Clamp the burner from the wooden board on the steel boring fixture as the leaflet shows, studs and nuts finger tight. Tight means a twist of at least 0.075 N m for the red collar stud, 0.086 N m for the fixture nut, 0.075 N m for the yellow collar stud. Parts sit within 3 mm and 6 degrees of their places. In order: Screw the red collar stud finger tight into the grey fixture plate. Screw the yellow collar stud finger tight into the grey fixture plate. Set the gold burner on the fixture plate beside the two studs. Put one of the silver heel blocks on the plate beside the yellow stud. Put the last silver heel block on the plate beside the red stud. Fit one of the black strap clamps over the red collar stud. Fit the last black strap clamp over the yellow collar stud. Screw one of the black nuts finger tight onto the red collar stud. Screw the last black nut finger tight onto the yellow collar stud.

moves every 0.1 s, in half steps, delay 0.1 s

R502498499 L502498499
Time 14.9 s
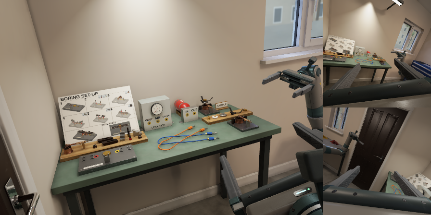C519 R617567475416507446446472580128e697642503 L539552340509507599591458495128e547630262

R502496499 L502496499
R502490499e497492499 L502490499e499492503
R502480499e499484498 L504480499e499482503
R504468500e499472498 L504468499e499472503
R504458499e499462498 L504458500e501462502
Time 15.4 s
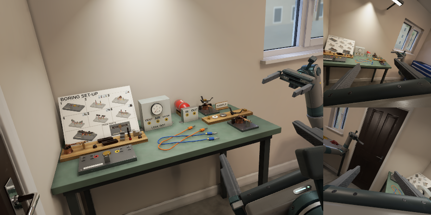C519 R617565475416507446446472580128e697640503 L539550339509507599591458495128e546627262

R504450499e500452500 L503448501e500450500
R502440499e498442501 L503438501e498440501
R502432499e497434503 L502430499e497432499
R503434501e496438501 L504434499e498436501
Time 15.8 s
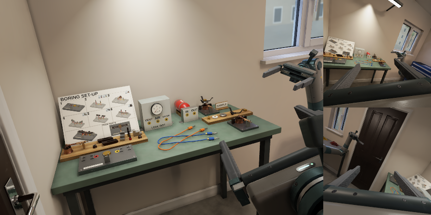C519 R617556475416507446446472580128e697630503 L539542340509507599591458495128e546618262

R503436501e496440501 L504436499e498440501
R504444499e497448499 L504444499e499448503
R504444499e497448499 L502444499e499448503
R504444499e499448498 L502444499e499448503
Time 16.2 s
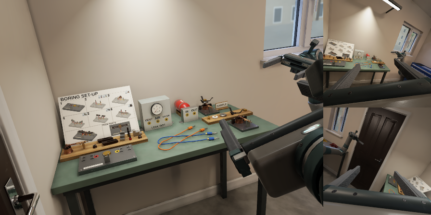C519 R617546475416507446446472580128e697621503 L539531339509507599591458495128e546608262

R502442499e499446498 L502442499e499446503
R502440499e500444500 L504440499e499444503
R502444499e499446498 L504444500e499446503
R504442500e497446499 L504442500e501446502
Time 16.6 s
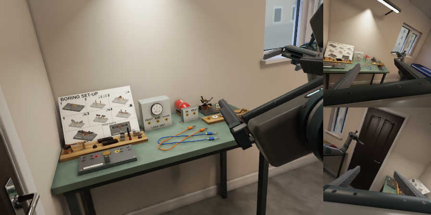C519 R617536475416507446446472580128e697611503 L539522339509507599591458495128e546599262

R504442500e497444499 L503442501e501444502
R504440499e497442499 L502438499e499442503
R502440499e498442501 L502440499e499442503
R502444499e498446501 L504442499e499446503
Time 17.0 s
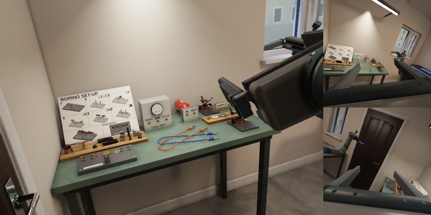C519 R617527475416507446446472580128e697602503 L539512340509507599591458495128e546589262

R502446499e500450500 L504448499e501450502
R502444499e497448499 L504444499e500446500
R504442499e497446499 L502442499e501446502
R504440499e497444499 L502440499e499442503
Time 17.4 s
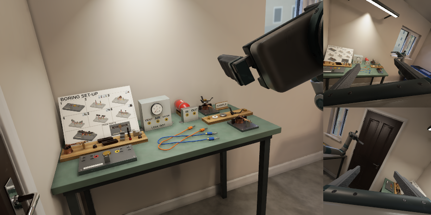C519 R617518475416507446446472580128e697592503 L539504340509507599591458495128e546580262

R504442500e500444500 L502440499e499444503
R503444501e500446500 L504442500e499446503
R503446501e499448498 L504446500e499448503
R504442499e497446499 L504444500e499446503
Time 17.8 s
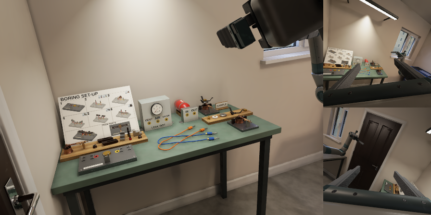C519 R617508475416507446446472580128e697583503 L538494340509507599591458495128e546571262

R504442499e497446499 L504444499e499446503
R504446499e499450498 L504446499e499450503
R502456499e500458496 L504454499e501458504
R502468499e500468496 L502466499e501468504
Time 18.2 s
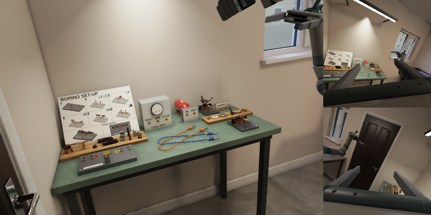C519 R617499475416507446446472580128e697574503 L539485339509507599591458495128e546562262

R502478499 L502478499
hold
hold
hold
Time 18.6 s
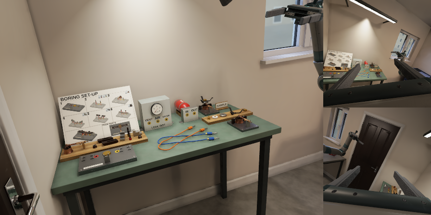C519 R617496475416507446446472580128e697572503 L538482340509507599591458495128e547560262

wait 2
L504496500
L502500506498498501500
L499504513496498500500
L493512522493496498500
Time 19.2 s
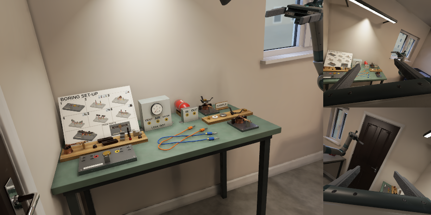C519 R617496475416507446446472580128e697572503 L538482340508508599591458496128e547559262

L488518530489494498500
L482526539486490497500
L481534546482488498500
L476544551480486497500e503480486
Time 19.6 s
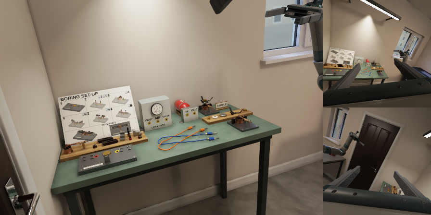C519 R617496475416507446446472580128e697572503 L536486345505514599590457502128e546557261

L473552555478484498500e504476483
L467562555475484496500e506474481
L465574554473482497500e504474483
L462584553471480498500e506474481
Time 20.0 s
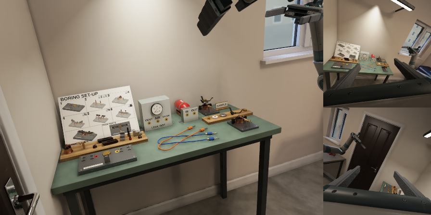C519 R617496475416507446446472580128e697572503 L531495355497527596589457515128e547553258

L461594549470478499500e507472478
L458602541468478499500e509472478
L457610533468478499500e511470477
L458618524468478501500e511472479
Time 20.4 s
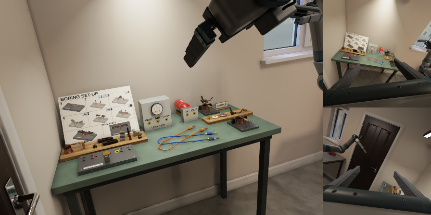C519 R617496475416507446446472580128e697572503 L524511363486544589585460533128e549548254

L460626513468478501500e514476474
L460630502467478504500e514478474
L462634491467478504500e516478473
L465634481469480503500e516478475
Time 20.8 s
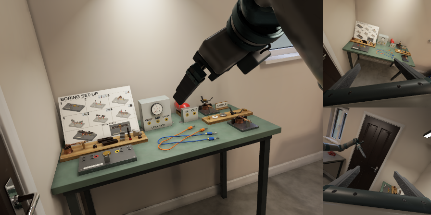C519 R617496475416507446446472580128e697572503 L516532366475559577581469551128e551544249

L472634472471482502500e518480474
L478632463471482502500e517484477
L484628457473484502500e518486474
L489624453475486501500e518486474
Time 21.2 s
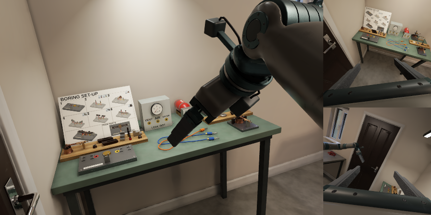C519 R617496475416507446446472580128e697572502 L511555362466571562575480563128e555541244

L493618447477488502500e521492475
L499610445477490502500e519492476
L503602445479490501500e517492477
L508594446481492501500e518492479
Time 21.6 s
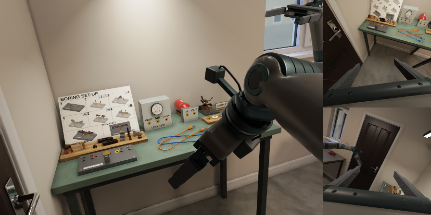C519 R617496475416507446446472580128e697572503 L510575353461578550570490570128e559539239

L511584449485494499500e516496481
L512574453487494499500e515498484
L514564456489496498500e512498487
L514554463489496500500
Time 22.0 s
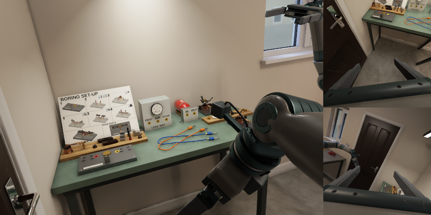C519 R617496475416507446446472580128e697572503 L511589345459582541568497574128e562538235

L512542470491496499500
L511532477
L509520484
hold
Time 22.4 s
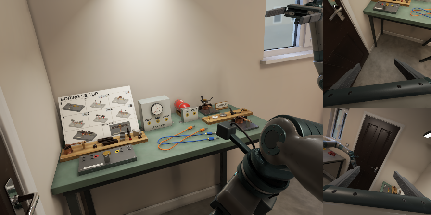C519 R617496475416507446446472580128e697572503 L512597340459583537566500575128e563538233

L505502496
hold
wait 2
L502498499
L502496499
